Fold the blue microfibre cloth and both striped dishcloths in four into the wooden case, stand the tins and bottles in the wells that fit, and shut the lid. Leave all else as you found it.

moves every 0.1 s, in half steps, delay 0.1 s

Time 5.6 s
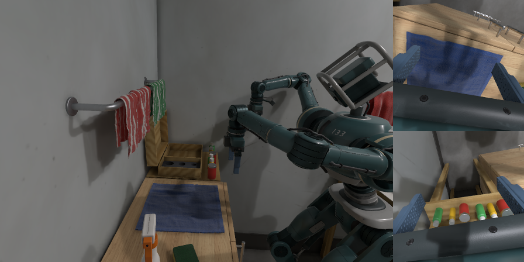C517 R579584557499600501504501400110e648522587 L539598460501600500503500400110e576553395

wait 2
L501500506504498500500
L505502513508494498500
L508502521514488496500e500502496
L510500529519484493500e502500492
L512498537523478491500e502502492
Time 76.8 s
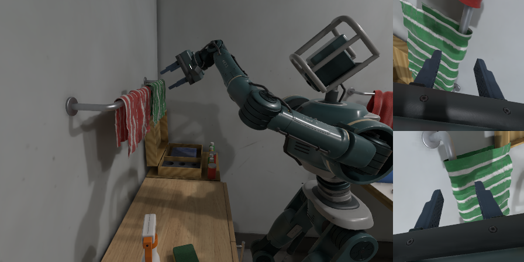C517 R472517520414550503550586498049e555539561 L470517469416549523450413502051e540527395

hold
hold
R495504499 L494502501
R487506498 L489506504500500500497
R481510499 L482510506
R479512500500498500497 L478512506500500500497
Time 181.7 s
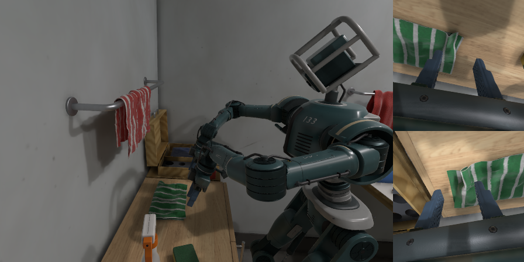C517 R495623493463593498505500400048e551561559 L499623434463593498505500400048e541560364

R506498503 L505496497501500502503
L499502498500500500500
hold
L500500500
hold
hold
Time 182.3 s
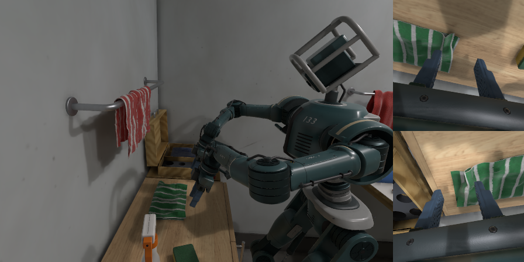C517 R496623493463593498505500400048e552560559 L499623434462593498505500400051e541560363

R491500489502500499503
R484502477501500497505e480496477
R481502467500500496500e474496467
R480502465500502493500e472498463
R477504460500502493500e470504457
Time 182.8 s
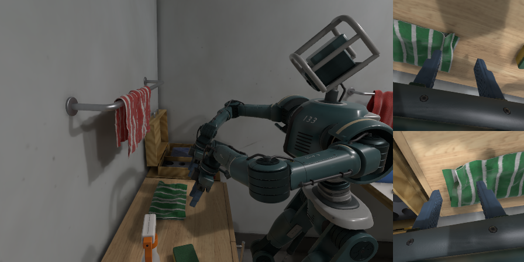C517 R492623487466594499504500400053e546560553 L499622434462593498505500400051e541559364

R473506458500500493504e471506454
R473508458500500493500e471504450
R471510459500500493500e473506449
R471510459500500493500e474502448
R471512461500502493504e479508448
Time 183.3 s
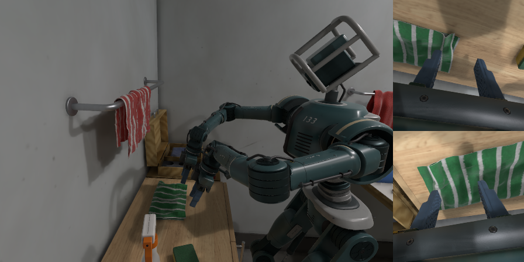C517 R485626476473596499504500400057e539561539 L499623434462593498505500400051e541560364

R473516465500502493500e483512450
R475522468499502494500e485512453
R476530475499500494500
R478534478500500496500
R482538481500500496500
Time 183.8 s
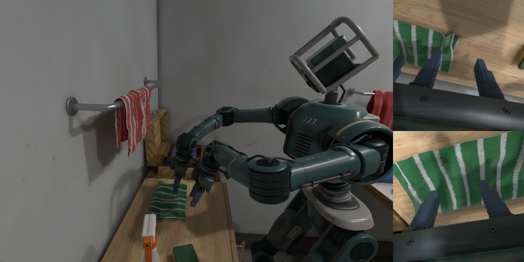C517 R478633468480598499503500400061e535565526 L499622434462593498505500400051e541560363

R483538482500500496503
R486534487501500497500
R490526490
R495516496500500500500
hold
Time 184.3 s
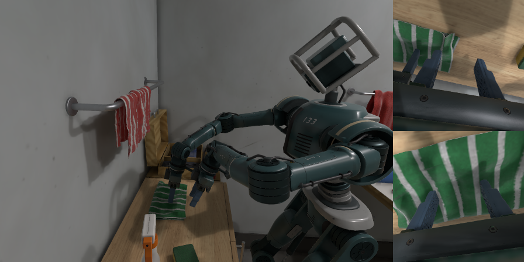C517 R475641465482598500503500400064e534570518 L499622434462593498505500400051e541560363

hold
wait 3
R500504500
R500514500
R500522500
R500524500
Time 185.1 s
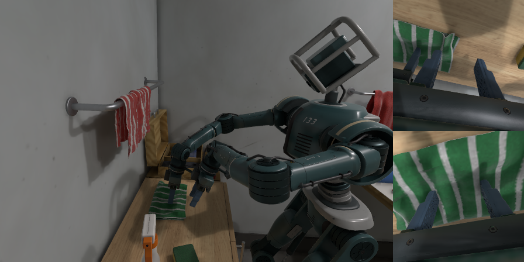C517 R475642465482598500503500400064e534572518 L499623434462593498505500400051e541560363

R500520500
R500514500
hold
R502512499
hold
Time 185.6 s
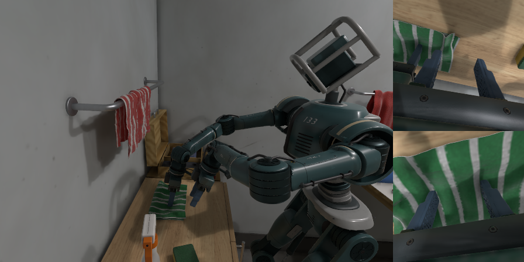C517 R475644465482598500503500400064e535572517 L500622434462593498505500400051e541560363

R500510500
hold
R500508500
hold
hold
R502508499499500498496
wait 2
R500508500500500500497
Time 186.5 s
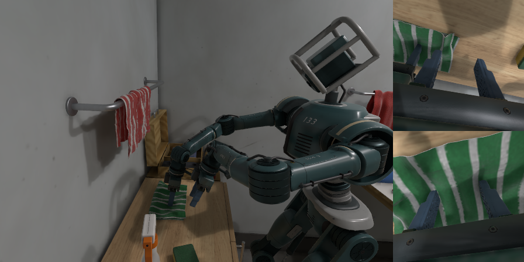C517 R475644465483598500503500400061e535572517 L499622434462593498505500400051e541560363

hold
hold
R502510499500500500497
hold
hold
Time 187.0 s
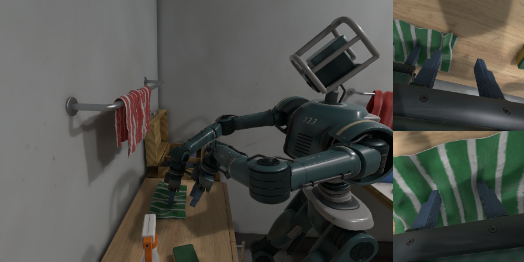C517 R474644465482598500503501400056e535572517 L499622434462593498505500400051e541560363

R500508500
R500508500499500498496
hold
R503510501500500500497
hold
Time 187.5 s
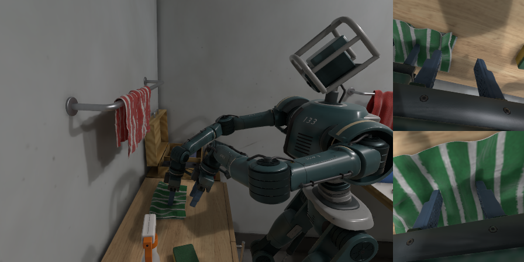C517 R474644465482598500503500400050e535572517 L499622434462593498505500400051e541560363

R502508499500500500497
hold
hold
hold
R503510501499500498496
hold
